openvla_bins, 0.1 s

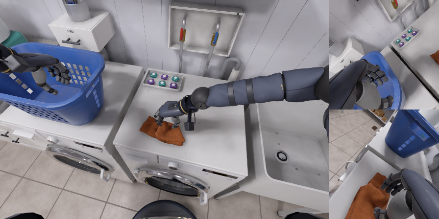R 11 65 673, -3 59 80, -96 -25 14, 42, tips 15 18 124, 21 76 126, 4 75 125, -12 76 122, -28 78 109. L -331 -75 500, 0 59 81, -34 76 -55, 32, tips 15 -23 124, 21 -70 125, 4 -70 125, -12 -71 122, -27 -73 109. Base. Head 0 54. Camera 767, 0 -59 -81

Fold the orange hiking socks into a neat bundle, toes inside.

137 131 127 130 117 126 112 128 128 128 128 128 128 128 128 128 128 128 128 128 128 128 128 128 128 128 128 128 85 128 128 128 128 128 128 128 128 128 128 128 128 128 128 128 128 128 128 128 128
